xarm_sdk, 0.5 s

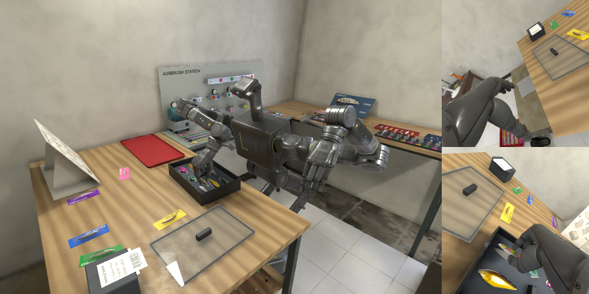R 493 83 77, 0 0 -100, 100 -6 0, 4, tips 16 33 124, 15 60 126, 7 44 67, -10 41 60, -22 40 55. L 351 491 218, 0 0 -100, -98 -17 0, 96, tips 15 12 123, 21 -106 124, 4 -106 125, -13 -107 122, -28 -104 102. Base. Camera 983 813 625, -57 -71 -41, -78 63 0
right.set_servo_cartesian([492.5, 82.8, 77.1, -179.8, 0.1, 86.8])
right.set_gripper_position(37)
right.move_thumb(15.6, 33.1, 124.1)
right.move_index(15.5, 60.4, 125.6)
right.move_middle(6.6, 44.1, 67.3)
right.move_ring(-9.9, 41.0, 60.2)
right.move_little(-21.7, 40.0, 54.6)
left.set_servo_cartesian([350.7, 491.4, 217.6, -180.0, -0.2, -80.0])
left.set_gripper_position(850)
left.move_thumb(15.1, 12.0, 123.1)
left.move_index(21.1, -105.7, 124.2)
left.move_middle(4.0, -106.2, 125.3)
left.move_ring(-12.5, -106.9, 121.6)
left.move_little(-28.1, -104.4, 102.2)
base.move(0.0, 0.0, 0.0)

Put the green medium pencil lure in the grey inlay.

right.set_servo_cartesian([492.1, 83.2, 50.8, -179.7, 0.1, 87.4])
right.set_gripper_position(49)
right.move_thumb(15.5, 31.9, 124.1)
right.move_index(15.4, 61.5, 125.7)
right.move_middle(6.5, 44.1, 67.0)
right.move_little(-21.4, 40.0, 54.7)
left.set_servo_cartesian([351.0, 491.3, 217.4, -180.0, -0.1, -80.0])
base.move(-0.1, 0.1, 0.0)
